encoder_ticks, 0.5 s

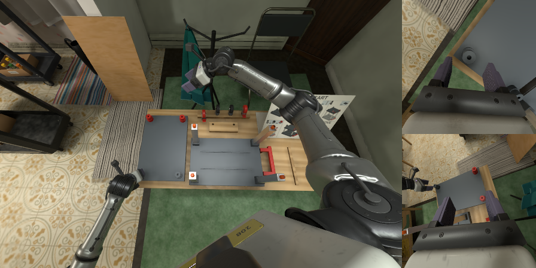R joints 49 42 -45 95 -96 59 -15, 607 -181 394, 36 69 -63, 79 -58 -18, 64. L joints 12 41 -44 110 22 -75 -131, 422 241 125, 34 0 -94, 1 -100 0, 64. Torso joints 508. Base. Head -29 69. Camera 209 -27 871, 32 -17 -93, -48 -88 0
2604,2529,1538,3133,954,2722,1876,64,2187,2513,1542,3304,2302,1191,561,64,508,0,0,2048,1723,2831

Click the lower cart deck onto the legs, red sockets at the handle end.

2611,2419,1420,3002,738,2724,2010,64,2187,2513,1542,3304,2302,1192,561,64,508,0,0,2048,1724,2831
